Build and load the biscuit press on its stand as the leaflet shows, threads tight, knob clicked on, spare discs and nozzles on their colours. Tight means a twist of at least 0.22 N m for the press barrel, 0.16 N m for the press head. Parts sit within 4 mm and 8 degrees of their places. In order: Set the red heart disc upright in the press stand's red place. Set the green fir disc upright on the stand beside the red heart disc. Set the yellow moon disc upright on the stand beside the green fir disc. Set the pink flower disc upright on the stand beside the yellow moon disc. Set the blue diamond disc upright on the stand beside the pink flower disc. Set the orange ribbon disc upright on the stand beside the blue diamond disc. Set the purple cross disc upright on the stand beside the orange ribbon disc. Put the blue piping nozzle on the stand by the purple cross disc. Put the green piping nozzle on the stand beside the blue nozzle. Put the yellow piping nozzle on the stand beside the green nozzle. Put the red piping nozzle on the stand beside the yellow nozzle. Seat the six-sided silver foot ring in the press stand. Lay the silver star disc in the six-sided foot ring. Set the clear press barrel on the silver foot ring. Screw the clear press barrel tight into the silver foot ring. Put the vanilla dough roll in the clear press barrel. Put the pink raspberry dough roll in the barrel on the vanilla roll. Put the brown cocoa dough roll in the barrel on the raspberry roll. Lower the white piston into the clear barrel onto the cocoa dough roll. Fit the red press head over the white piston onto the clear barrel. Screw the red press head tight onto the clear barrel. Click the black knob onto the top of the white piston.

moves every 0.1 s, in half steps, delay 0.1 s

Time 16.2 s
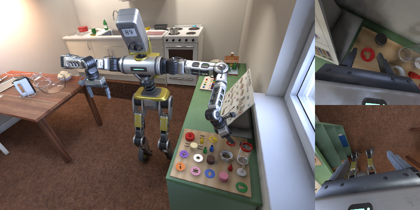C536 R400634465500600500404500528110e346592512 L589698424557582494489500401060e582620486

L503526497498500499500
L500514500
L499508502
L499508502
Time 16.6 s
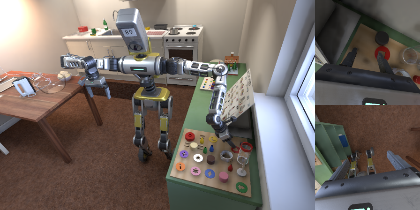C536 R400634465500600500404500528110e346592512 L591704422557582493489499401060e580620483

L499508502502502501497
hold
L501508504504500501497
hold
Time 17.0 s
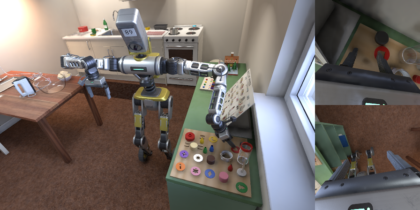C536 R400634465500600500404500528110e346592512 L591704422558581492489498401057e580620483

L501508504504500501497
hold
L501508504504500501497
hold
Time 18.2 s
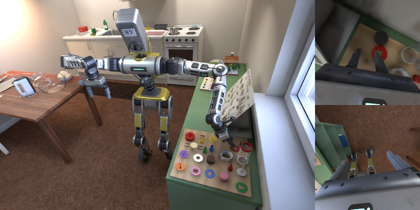C536 R400634465500600500404500528110e346592512 L590704422558581492488499401040e580620483

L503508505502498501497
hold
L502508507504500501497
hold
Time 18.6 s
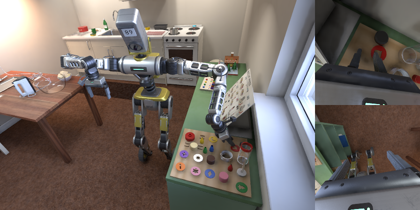C536 R400634465500600500404500528110e346592512 L590704422558581492489498401035e580620483

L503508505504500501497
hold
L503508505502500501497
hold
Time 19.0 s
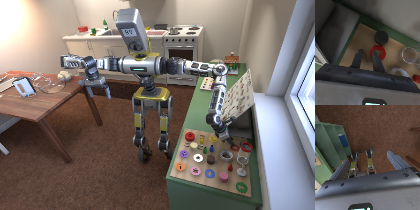C536 R400634465500600500404500528110e346592512 L590704422557582492488499401029e580620483

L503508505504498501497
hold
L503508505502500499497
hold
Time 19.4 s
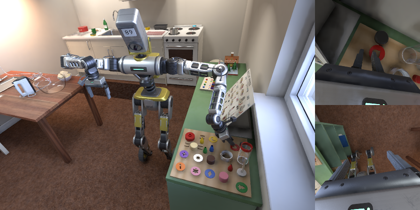C536 R400634465500600500404500528110e346592512 L590704422557582493489499401024e580620483

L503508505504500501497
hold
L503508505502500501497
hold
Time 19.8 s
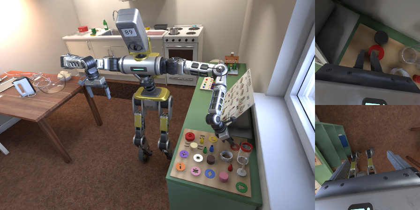C536 R400634465500600500404500528110e346592512 L590704422557582493488499401018e580620483

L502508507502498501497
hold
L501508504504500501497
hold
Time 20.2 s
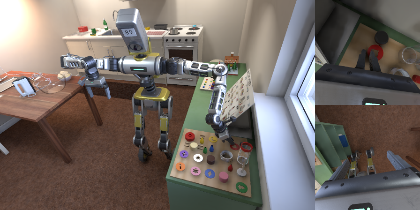C536 R400634465500600500404500528110e346592512 L590704422558581492489499401013e580620483

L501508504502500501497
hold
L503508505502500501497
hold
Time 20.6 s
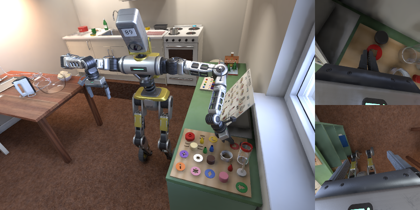C536 R400634465500600500404500528110e346592512 L590703422558581492489499401005e580620483

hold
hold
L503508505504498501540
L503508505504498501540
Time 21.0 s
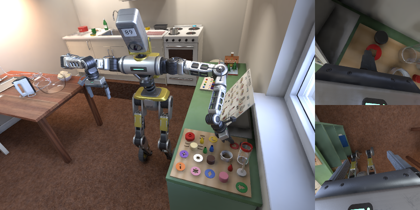C536 R400634465500600500404500528110e346592512 L590703422558581492488499401000e580620483

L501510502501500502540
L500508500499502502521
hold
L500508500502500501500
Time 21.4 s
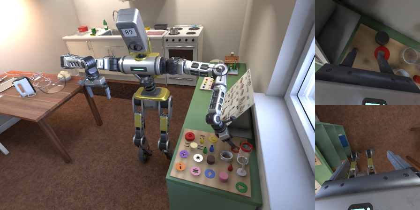C536 R400634465500600500404500528110e346592512 L591704423558581493489499401060e580620483

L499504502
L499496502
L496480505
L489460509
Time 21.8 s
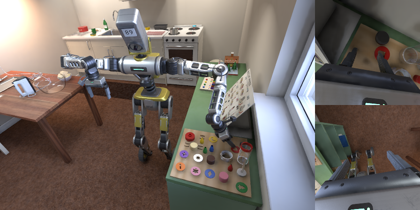C536 R400634465500600500404500528110e346592512 L590703423557582493489500401060e580620484

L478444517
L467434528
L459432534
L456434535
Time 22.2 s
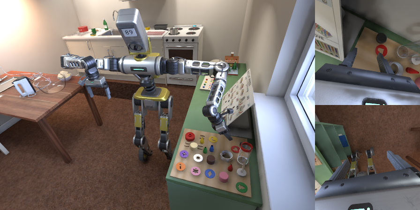C536 R400634465500600500404500528110e346592512 L585690427557582493489499401060e583620490

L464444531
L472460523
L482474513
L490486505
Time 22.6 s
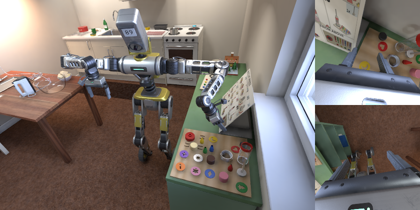C536 R400634465500600500404500528110e346592512 L578680433557582493488499401060e585620496

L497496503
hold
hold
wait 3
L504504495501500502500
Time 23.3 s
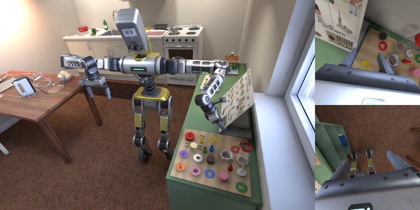C536 R400634465500600500404500528110e346592512 L577679434557582493489500401060e585620496

L510512488501502502500
L517522478501504504500
L522528469500504506500
L526532462500504508500
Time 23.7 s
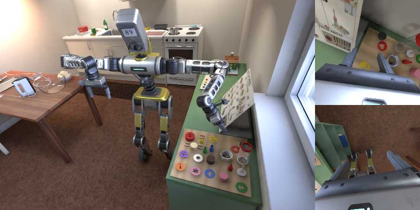C536 R400634465500600500404500528110e346592512 L579681431556583493487500401060e585620495

L529536458502506509500
L528536460502506507500
L526536460500506506500
L526536460500506508500
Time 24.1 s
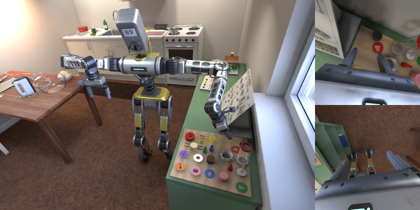C536 R400634465500600500404500528110e346592512 L584688424551586493484501401060e583619490

L528534460500506508500
L527534464502504507500
L525536465500504506500
L516536473500504506500
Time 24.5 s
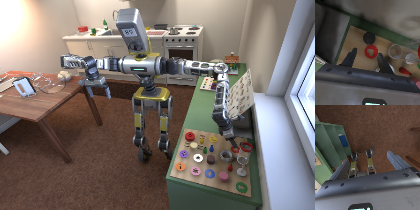C536 R400634465500600500404500528110e346592512 L591696414545589492481501402060e580619484

L511534484
L504528493
L501520498
L500510500
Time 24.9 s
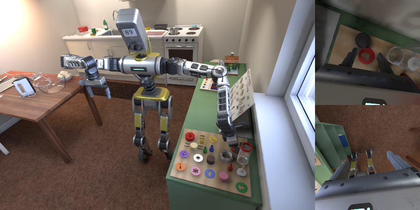C536 R400634465500600500404500528110e346592512 L593704410543590491479501402060e578621478

L500506500
hold
hold
L500506500500502500497
hold
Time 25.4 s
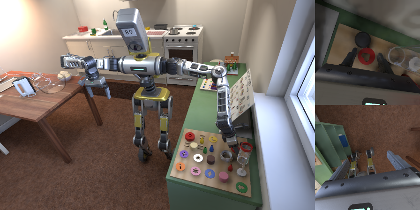C536 R400634465500600500404500528110e346592512 L593704410543590491479500402060e577621478

L500506500502500501497
hold
L499506502500500500497
hold
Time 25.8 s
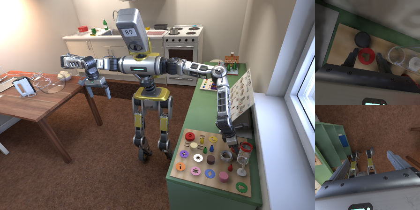C536 R400634465500600500404500528110e346592512 L593704410543590491479500402054e577621478

L501506502502500501497
hold
hold
hold
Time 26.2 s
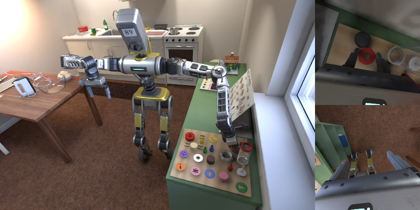C536 R400634465500600500404500528110e346592512 L593704410543590491479500402050e577621478

L501498502
L501486502
L500462500
L494444505502502501500
L481444522506506500500
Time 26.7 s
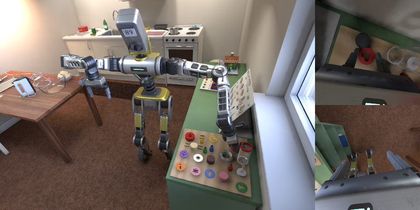C536 R400634465500600500404500528110e346592512 L593701410543590491478501402050e578620480

L465458540513512500500
L447478560521518498500
L433494574526522497500
L427502581528524496500
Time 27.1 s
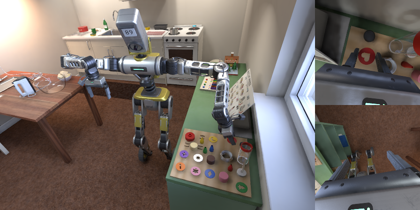C536 R400634465500600500404500528110e346592512 L586692418543590496470509405050e582619486

L428504583530526496500
L429504579530524498500
L436502571526522497500
L451502554520516497500
